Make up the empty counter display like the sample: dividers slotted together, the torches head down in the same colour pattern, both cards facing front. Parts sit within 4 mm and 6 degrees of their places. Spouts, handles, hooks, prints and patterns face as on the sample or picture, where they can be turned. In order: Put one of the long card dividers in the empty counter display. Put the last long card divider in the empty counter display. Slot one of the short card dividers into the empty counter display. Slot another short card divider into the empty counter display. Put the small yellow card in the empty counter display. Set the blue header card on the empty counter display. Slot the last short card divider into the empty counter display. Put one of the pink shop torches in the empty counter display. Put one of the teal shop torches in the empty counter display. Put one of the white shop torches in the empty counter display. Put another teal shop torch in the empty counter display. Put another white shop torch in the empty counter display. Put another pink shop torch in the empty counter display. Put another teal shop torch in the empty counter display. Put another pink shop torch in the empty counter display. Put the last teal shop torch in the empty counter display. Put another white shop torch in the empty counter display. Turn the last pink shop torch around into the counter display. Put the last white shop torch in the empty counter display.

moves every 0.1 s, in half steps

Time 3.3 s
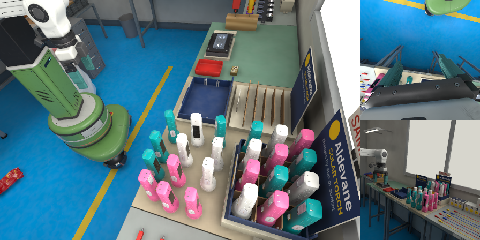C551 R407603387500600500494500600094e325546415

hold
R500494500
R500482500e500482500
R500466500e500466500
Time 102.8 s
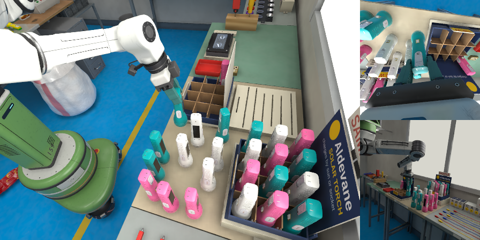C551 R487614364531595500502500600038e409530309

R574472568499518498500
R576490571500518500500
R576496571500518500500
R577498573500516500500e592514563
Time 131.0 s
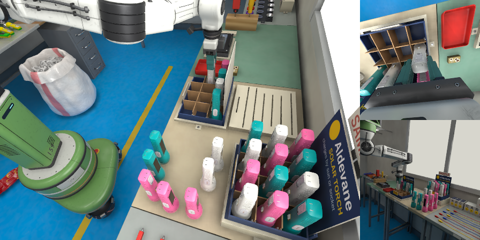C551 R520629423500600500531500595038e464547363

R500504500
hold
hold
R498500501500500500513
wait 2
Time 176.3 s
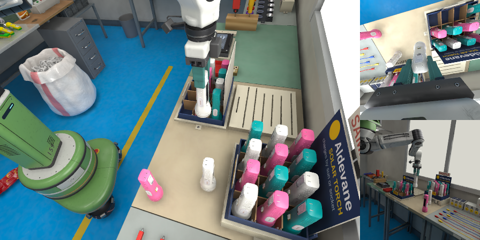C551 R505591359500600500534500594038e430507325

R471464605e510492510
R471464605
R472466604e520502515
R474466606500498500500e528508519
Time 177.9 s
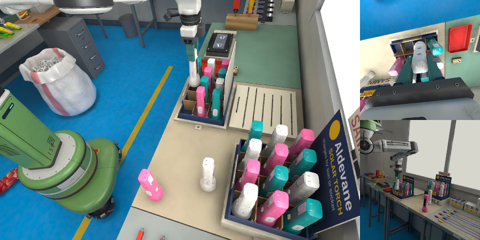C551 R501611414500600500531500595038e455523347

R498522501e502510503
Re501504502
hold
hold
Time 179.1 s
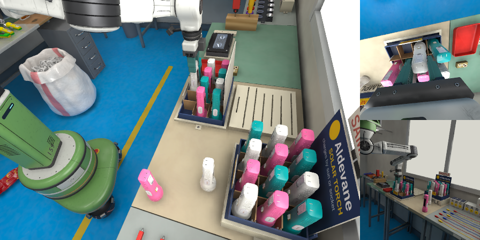C551 R501624414500600500531500595038e457532348

R498534501
R500526500e505514507
R500516500e505506507
R498510501
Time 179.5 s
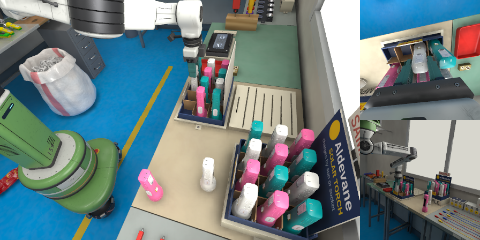C551 R502629414500600500531500595038e457535349

hold
hold
hold
R500500500500500500513
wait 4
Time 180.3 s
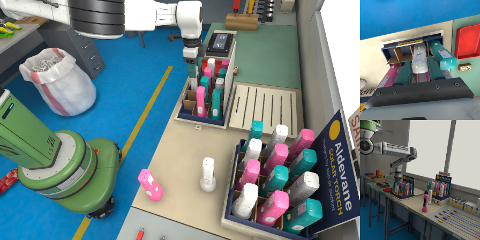C551 R501630414500600500531500595045e457536349

hold
R499500498
hold
R500492500
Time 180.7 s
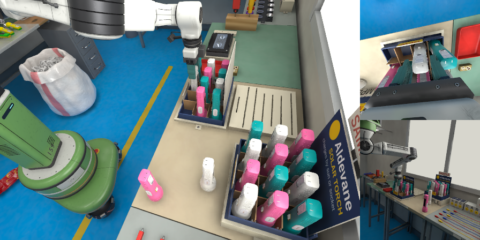C551 R501630414500600500531500595051e457536349

R500476500
R499460498
R497448492
R491454472500496500500e483464475
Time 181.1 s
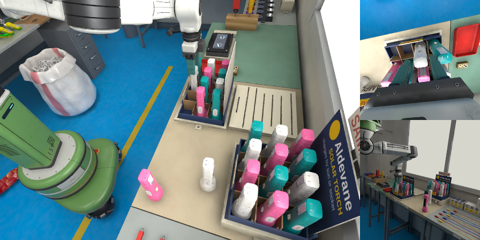C551 R501623413500600500531500595051e456532347

R479472442500486500500e466466455
R472490417500468500500e455474441
R469498412501448502500
R470498418500434500500
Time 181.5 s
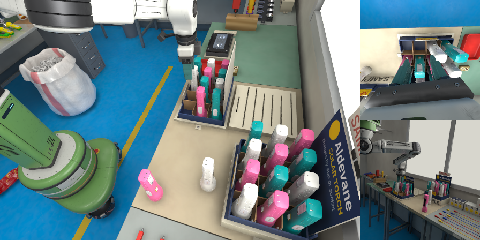C551 R497619401500600500515500599051e447526336

R471502423498430501500
R473500426498430501500e455478460
R474498428500430500500e456478465
R474498428500430500500e454480466
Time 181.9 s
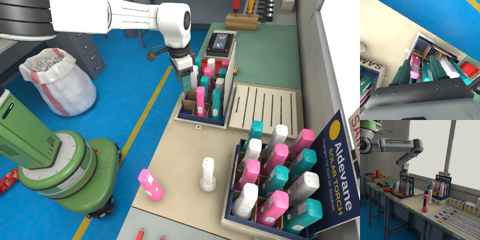C551 R490619382500600500459500591051e437522326

R474500428500430500500e453482467
R474500428498430501500
R474500428498430501500
R474500428500430500500
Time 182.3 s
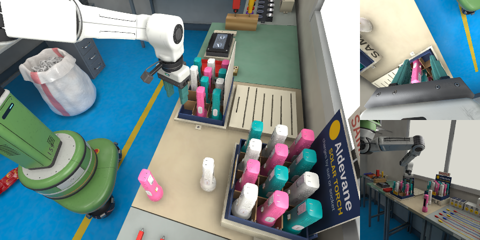C551 R485619367500600500419500559051e427518319

R474498428500428500500e451482475
R474498428500428500500e455480480
R474500428500430500500e457480484
R474500428500430500500e453488481
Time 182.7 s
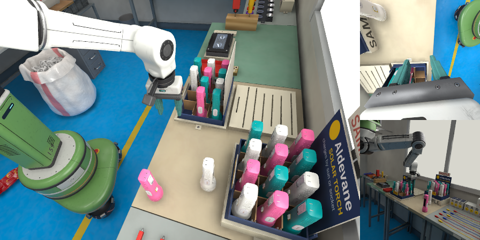C551 R479619351500600501401500511051e416515314

R475498429498430501500e453492481
R474500428498430501500e455488485
R474500428500428500500e458488488
R474500428500428500500e458492488
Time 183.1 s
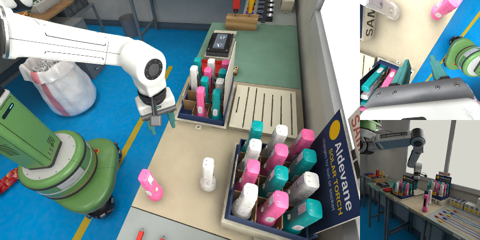C551 R474619336500600500408500460051e407513311

R474500428500430500500e460496488
R474498428500430500500e462496490
R475498425500430500500e462498490
R471500420500436500500e459504490
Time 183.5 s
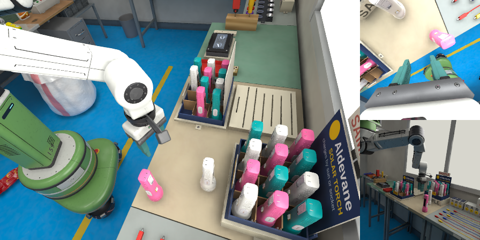C551 R468619320500600500440500420051e398512309

R469500412500446500500e460502491
R471500420500462500500
R479498442
R488500469
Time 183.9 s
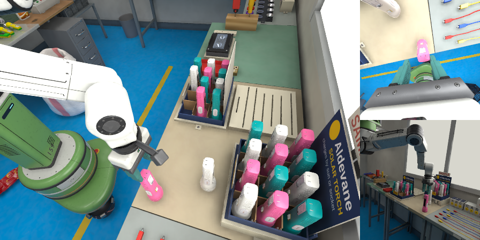C551 R463619304500600501464501407051e391513307

R496500488
hold
R500498500
hold
R500504500
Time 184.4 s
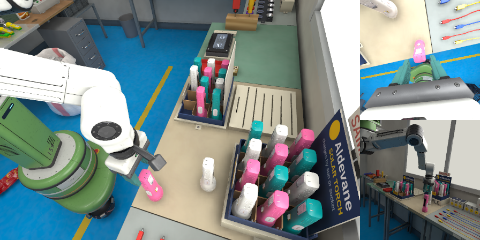C551 R462619303500600500464500407051e390513307

R501516502
R502532503
R501546502
R498546501
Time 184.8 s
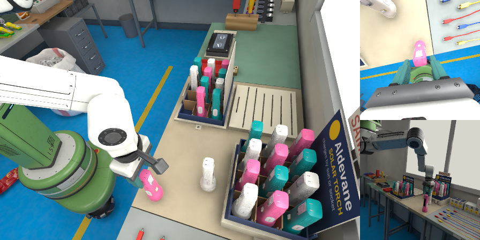C551 R462625303500600501464500407051e391518306

R500532500e509518499
R500520500499500498460
R500510500499500498460
R498504501500500500460
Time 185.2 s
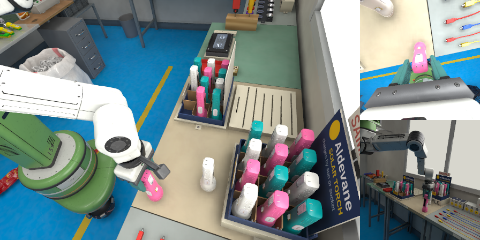C551 R463631303500600500464500407051e392521306

hold
R500500500500500500460
R500500500500500500460
hold
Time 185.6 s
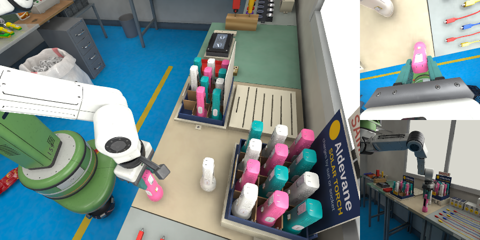C551 R462631303500600500464500407038e393521306

hold
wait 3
R500484500
R500464500500502500500
R501434504500512500500
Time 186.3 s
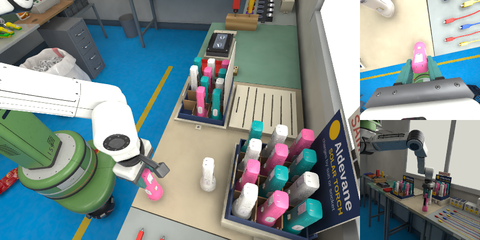C551 R463627303500600500464500407038e392519306

R504414512500528500500
R510420532500546500500e487462506
R518440551500562500500
R523466565500570500500
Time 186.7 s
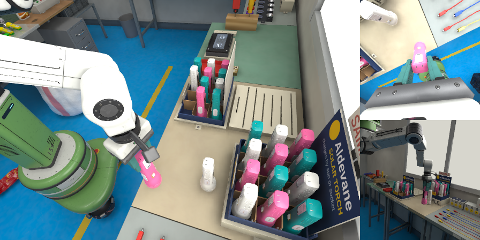C551 R464613308500600500442500419038e389510307

R526484572500570500500
R527496574500570500500e541488510
R526498572500570500500e535506505
R526498572502572499500e530522501
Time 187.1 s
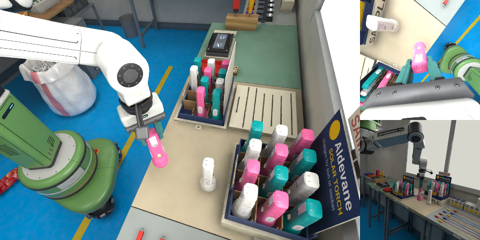C551 R470610325500600499407500464038e397509309

R526500572502572499500e534522503
R527500574500572500500e543510509
R525500575500570500500e548504513
R524500573502570499500e550502516
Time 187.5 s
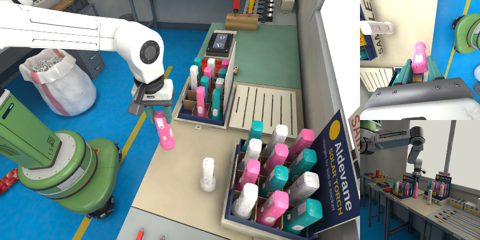C551 R476610340500600499401500516038e405511311

R526498572502572499500
R526500572502572499500
R524500573500572500500
R524498573501572502500e557506526
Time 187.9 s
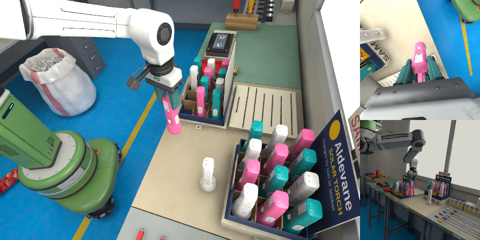C551 R480610354500600500418500558038e416513314

R527498574500570500500e555504527
R527498571502570499500e555508530
R526498572502572499500e553508531
R526498572500572500500
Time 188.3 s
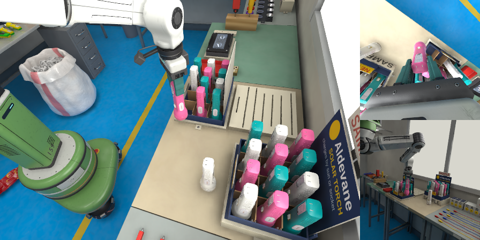C551 R487610371500600500464500593038e427514321

R525500575500572500500
R527500578500570500500
R530500582502568499500e556508546
R529502584502554499500
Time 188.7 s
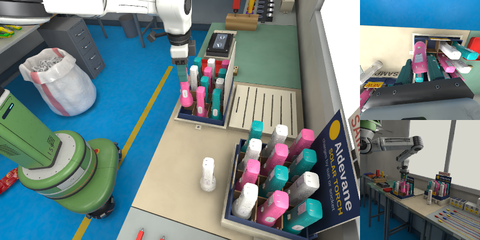C551 R492610386500600500509500600038e440517329

R526506579500536500500
R518512554500518500500
R508516526
R502512506
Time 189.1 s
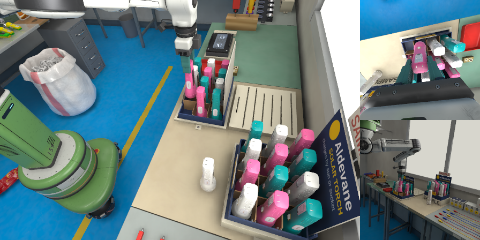C551 R497612400500600500531500595038e448520337

R501504502
hold
hold
R499502498
R497508499
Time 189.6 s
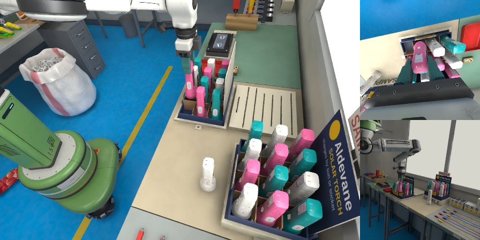C551 R497614400500600500531500595038e448521337

R498518501
R498524501
R500532500e505514504
R502536499
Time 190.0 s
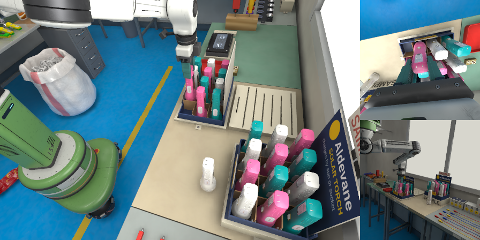C551 R497620400500600500531500595038e449524338

R502540499
R500540500
R497536499
R500526500
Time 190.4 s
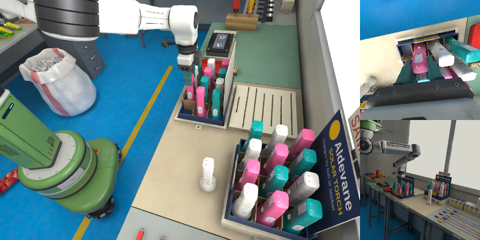C551 R497628400500600500531500595038e450530338

R500518500
R500510500
R500504500
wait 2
R498500501500500500513
hold
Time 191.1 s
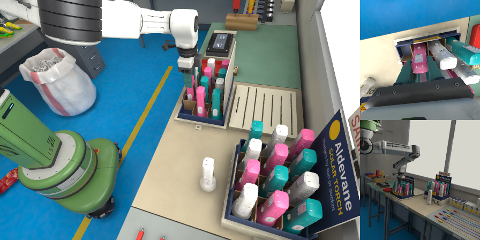C551 R497630400500600500531500595038e450532339

hold
hold
R500500500
hold
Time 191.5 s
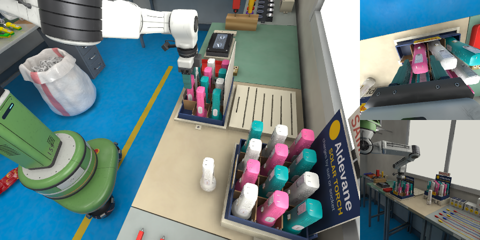C551 R497630400500600500531500595051e450532339

R500492500
R500478500
R501464497e496470498
R499452496e495462496
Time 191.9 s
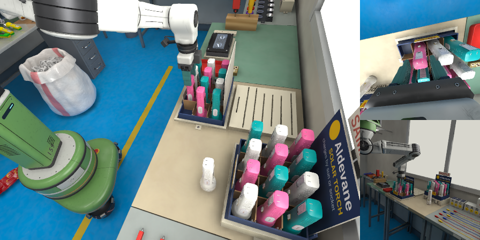C551 R497626400500600500531500595051e450529338

R501454477e485464486
R505468448
R506488421
R510492403e460492460
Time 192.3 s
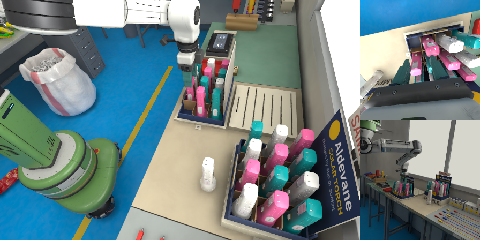C551 R498619387500600500531500595051e444524333

R512498394500498500500e458494461
R512500394e457496462
R509500394500498500500e460498467
R511500393e462500470
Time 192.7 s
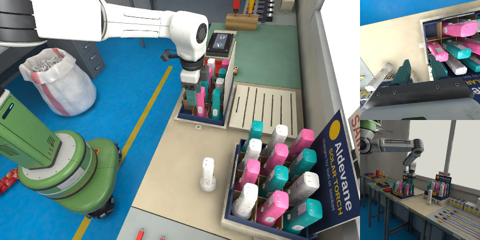C551 R500619365500600500530500596051e435523325

R511500393e469502476
R512500394500498500500e471502479
R510500396
R509500394497498499500
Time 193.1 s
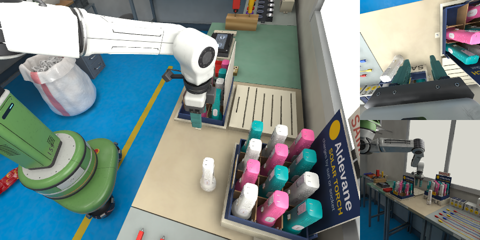C551 R503619342500600501529499596051e429524320

R509498394
R511498393500498500500e489514491
R512500397500498500500e495510496
R510500403
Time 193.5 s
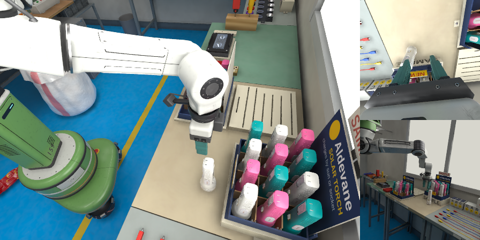C551 R505619322500600501527500596051e426527317

R509498421
R506498445
R504500471
R501500487
